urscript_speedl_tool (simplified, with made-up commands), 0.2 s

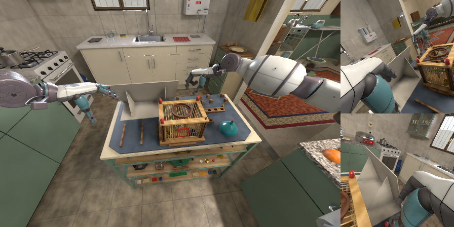R 131 405 605, -31 95 -5, -72 -20 66, 17, tips 21 32 153, 23 84 155, 9 55 93. L -297 350 377, 25 96 15, -46 25 -85, 119, tips 21 14 152, 30 -129 154, 5 -130 155. Base. Head -14 46. Camera 628, 0 72 70, 100 0 0

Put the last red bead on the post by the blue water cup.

right: speedl(in_tool([-0.026, -0.005, 0.089, 0.19, -0.13, -0.65]), a=5)
right: rq_move(219)
right: set_thumb([0.000, 0.000, 0.000])
right: set_index([0.000, 0.000, 0.000])
right: set_middle([0.000, 0.000, 0.000])
left: speedl(in_tool([0.000, 0.000, 0.000, 0.00, 0.00, 0.00]), a=5)
left: rq_move(0)
left: set_thumb([0.000, 0.000, 0.000])
left: set_index([0.000, 0.000, 0.000])
left: set_middle([0.000, 0.000, 0.000])
set_base([0.000, 0.000, 0.00])
set_head([0.00, 0.00])
